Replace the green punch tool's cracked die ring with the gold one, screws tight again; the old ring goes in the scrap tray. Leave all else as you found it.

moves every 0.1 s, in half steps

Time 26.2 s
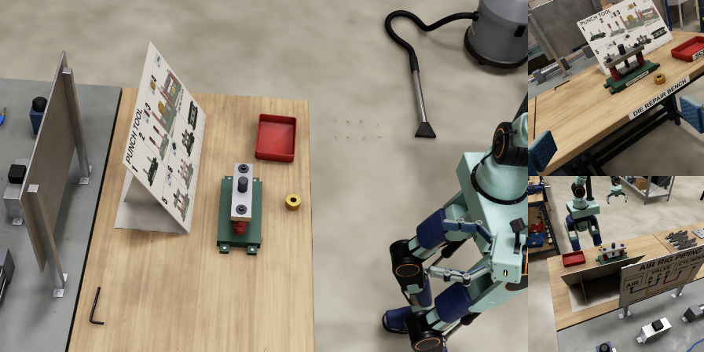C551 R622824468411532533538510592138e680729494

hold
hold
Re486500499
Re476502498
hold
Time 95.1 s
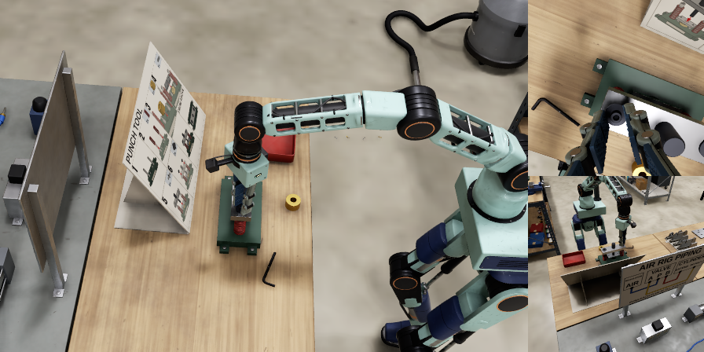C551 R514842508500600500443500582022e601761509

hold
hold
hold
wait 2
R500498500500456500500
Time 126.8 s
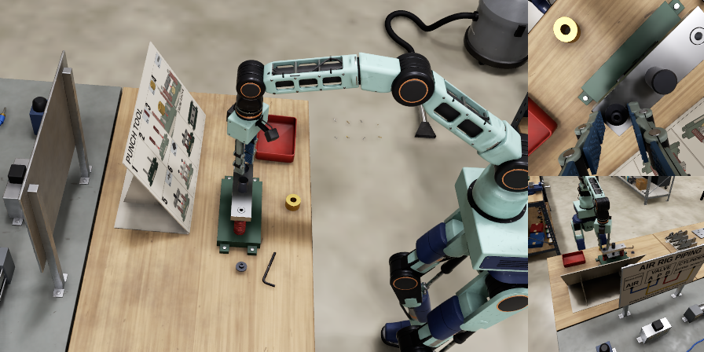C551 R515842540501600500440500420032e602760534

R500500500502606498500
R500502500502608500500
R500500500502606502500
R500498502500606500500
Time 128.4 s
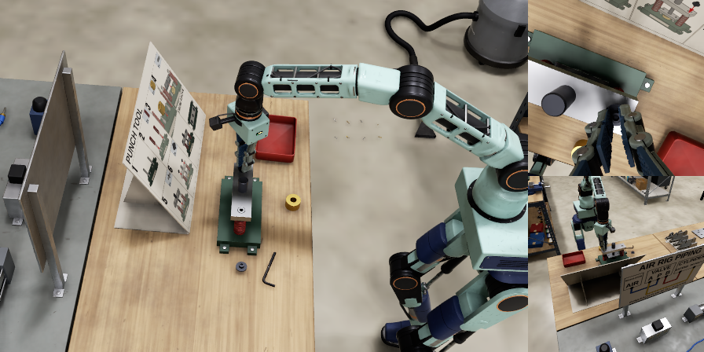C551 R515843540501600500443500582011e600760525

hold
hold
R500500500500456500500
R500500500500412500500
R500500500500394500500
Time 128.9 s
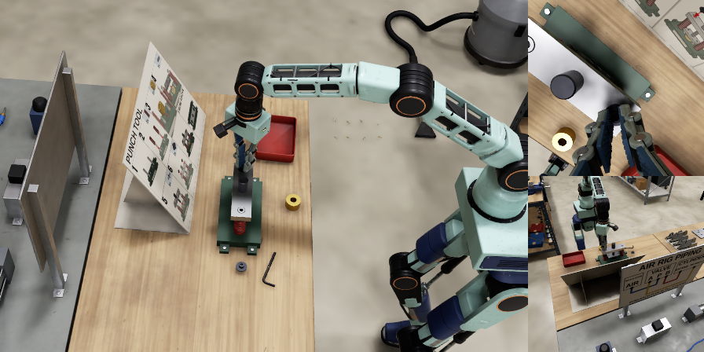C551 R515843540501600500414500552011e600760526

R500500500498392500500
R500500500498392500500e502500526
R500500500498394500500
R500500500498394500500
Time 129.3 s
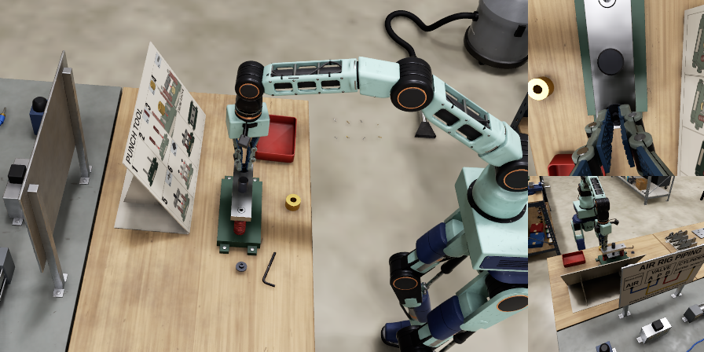C551 R515843540501600500404501474011e601760530

R500500500500392500500
R500500500500394500500
R500500500498394500500
R502500500498394500500
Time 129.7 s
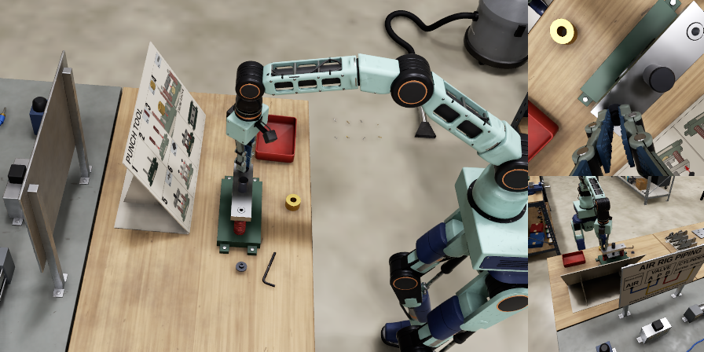C551 R515843540501600500452500412011e601760534

R502500500498394500500
R502500500500392500500
R502500502500392500500
R502500502500394498500
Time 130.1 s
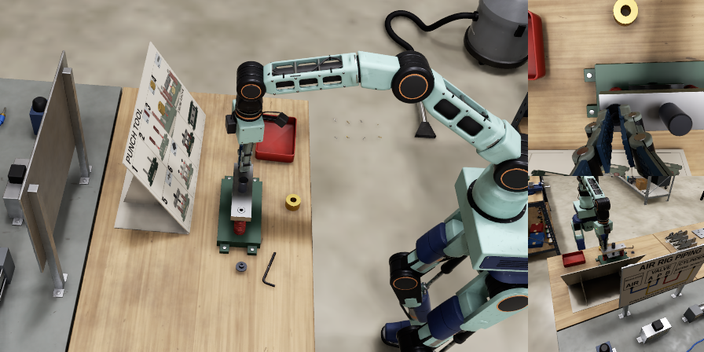C551 R515843540500600500530500405011e602761537

R500500502498392498500
R502500502498392500500
R502500502498394500500e502506522
R500500502500394500500
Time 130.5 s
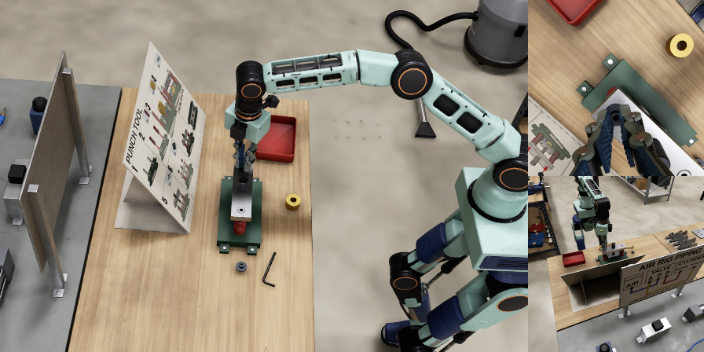C551 R515843540501600500589499455011e602762541

R500500502500392500500
R500500502500392500500
R500500502500394500500
R500500502498394500500
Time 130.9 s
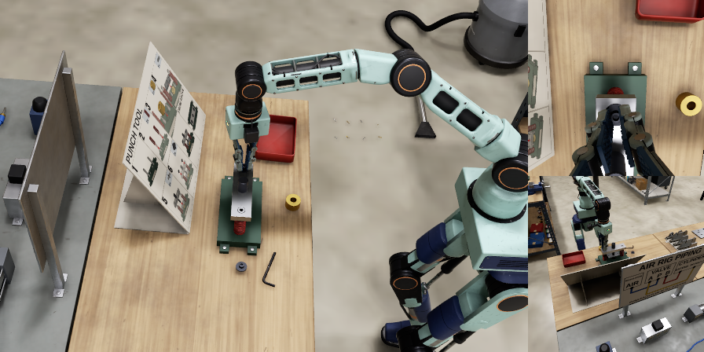C551 R515843540501600500594499534011e601764544

R500500502498392500500
R500500502498392500500
R500500502500400500500
R500500502500440500500
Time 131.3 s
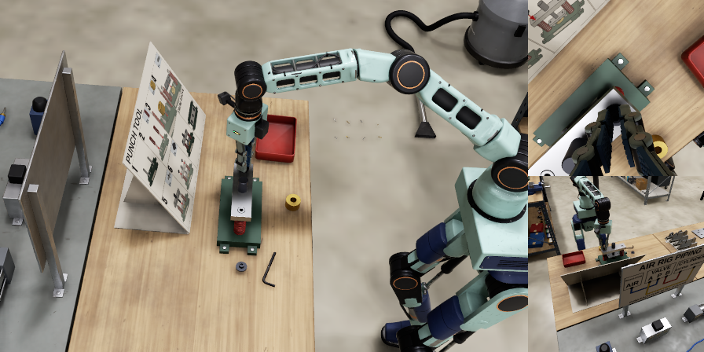C551 R515843540501600500546499589011e601765547

R500500502500478500500
Re501504508
hold
hold
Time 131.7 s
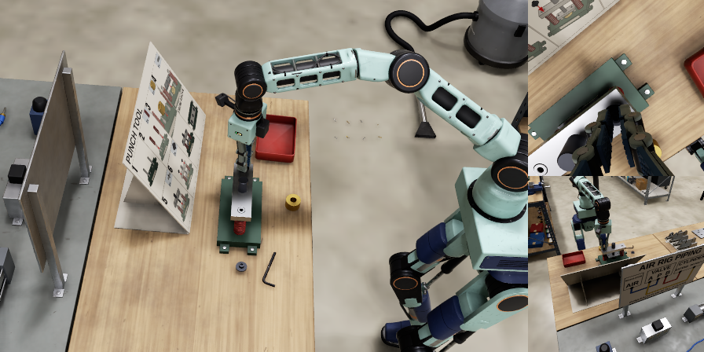C551 R515843540501600500542499591011e601766548

R500500500500502500510
R500500500500502500509
hold
hold
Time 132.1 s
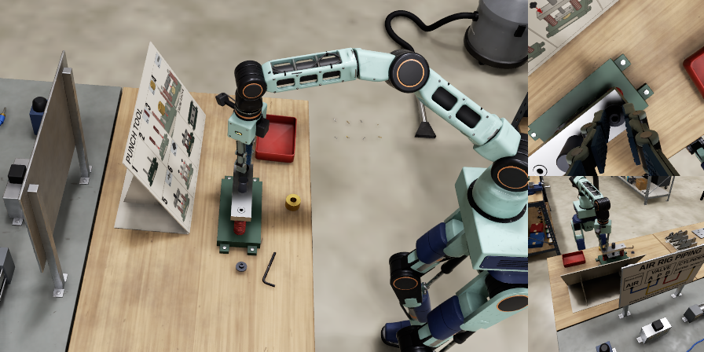C551 R515843540501600500543499590020e601766548

R500500498500508500512
R500498500500544500500
R500498500500584500500
R500498500502602500500
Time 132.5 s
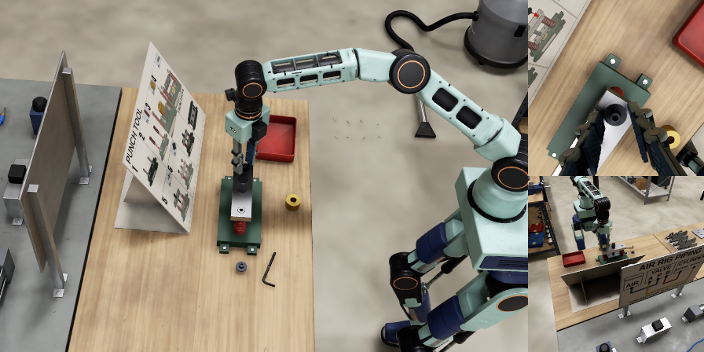C551 R515842540501600500576499565032e601765547

R500498500502608500500
R500498500500608500500
R500498500500606500500
R500500500502606500500
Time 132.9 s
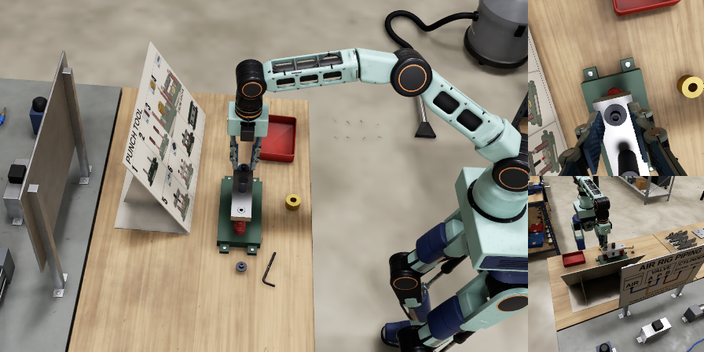C551 R515842540501600500599499490032e602763543

R500500498502606500500
R500500500502608500500
R500500502500608500500
R500500502500606500500
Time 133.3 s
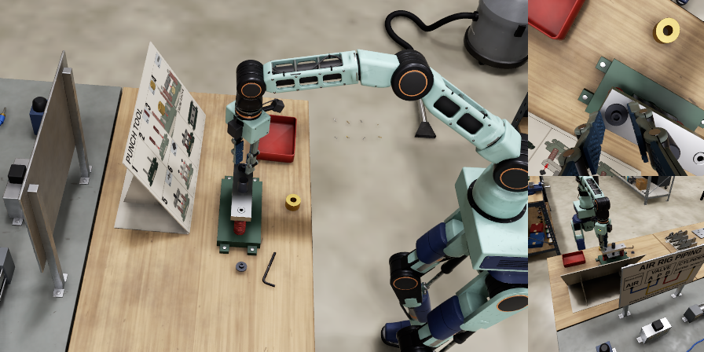C551 R515842540501600500561500421032e602761539

R500500500500606500500e499498492
R500500500502608500500
R500500500500608500500
R500500498500606500500
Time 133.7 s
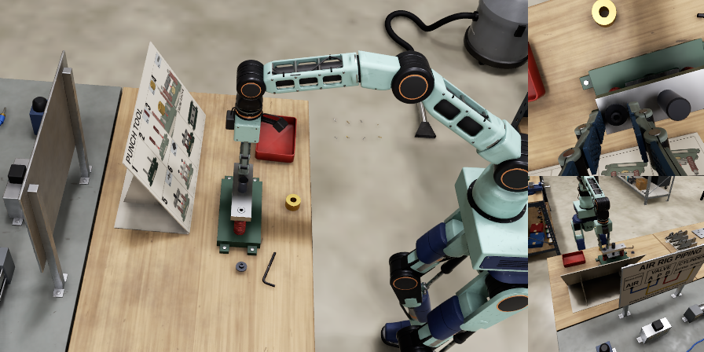C551 R515842540500600500486500401032e602761537

R500500500500606498500
R500500500502606498500
R500500502502608500500
R500500500502608500500
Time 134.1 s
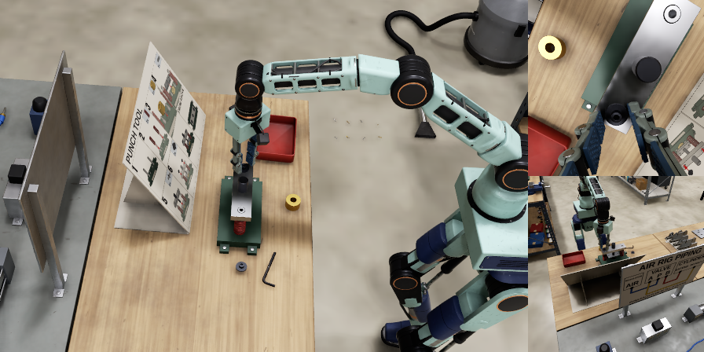C551 R515842540501600500419501442032e601760533

R500500500500608500500
R500500500500606500500
R500500500502606500500
R500500500502606500500
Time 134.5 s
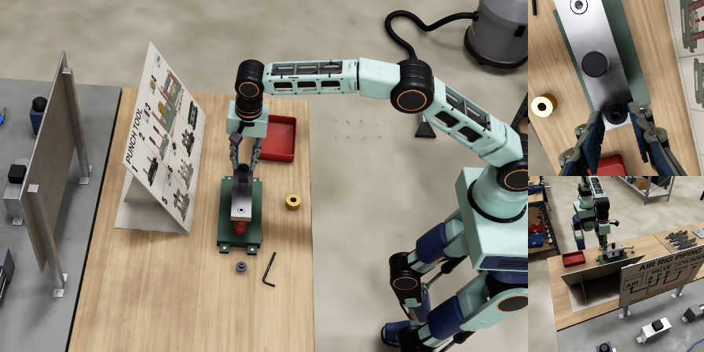C551 R515842540501600500402501518032e601760529

R500502500500608500492
R500502502500608500500
R500502500502598500500
R500502500502562500500
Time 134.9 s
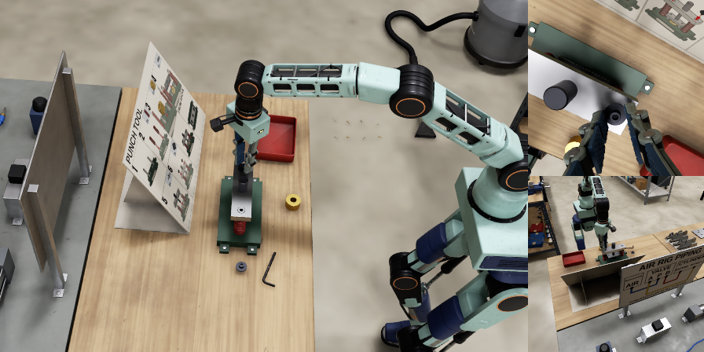C551 R515843540501600500440500580024e600760525

R500500500500522500500
hold
R500500500500500500476
hold
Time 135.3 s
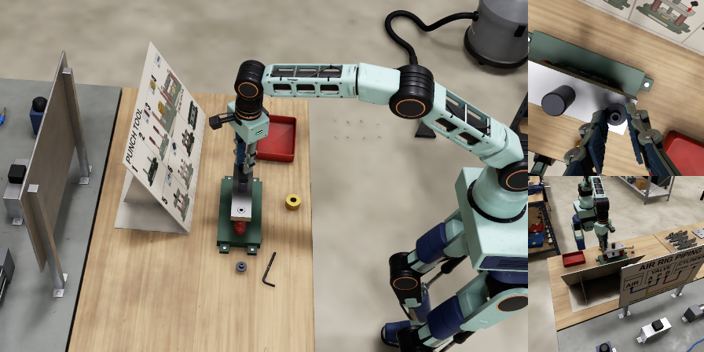C551 R515843540501600500444500583021e600760525

hold
hold
hold
hold
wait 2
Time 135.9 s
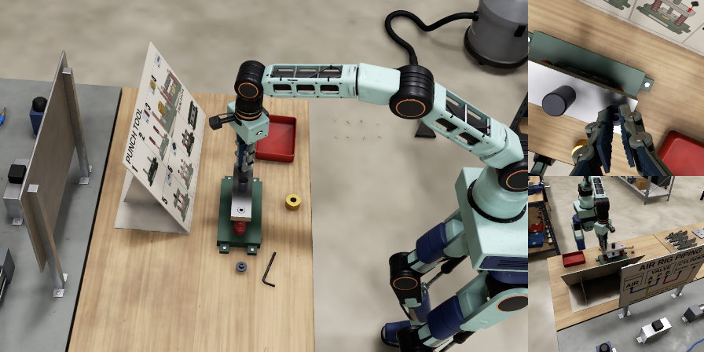C551 R515843540501600500443500582011e600760525

R500500500500454500500
R500500500500410500500
R500500500498394500500e502500526
R500500500498394500500
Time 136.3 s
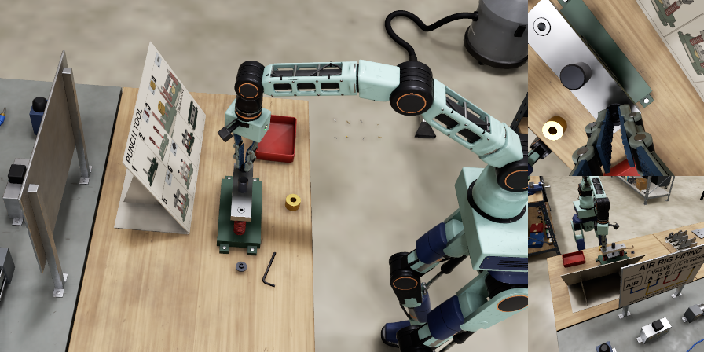C551 R515843540501600500406501533011e601760527

R500500500498392500500
R500500500500392500500
R500500500498392500500
R500500500498394500500
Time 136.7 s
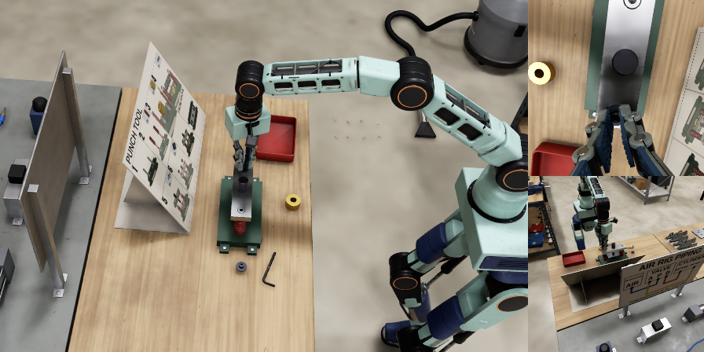C551 R515842540501600500411501454011e601760531

R500500500498394500500
R500500500500394500500
R500500500500394500500
R500500500498394500500
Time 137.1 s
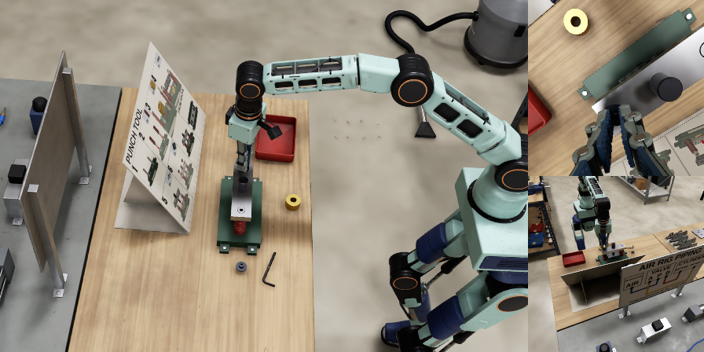C551 R515842540501600501470501405011e601761534

R500500500498394500500
R500500500498392500500
R500500500500392500500
R500500500500392500500
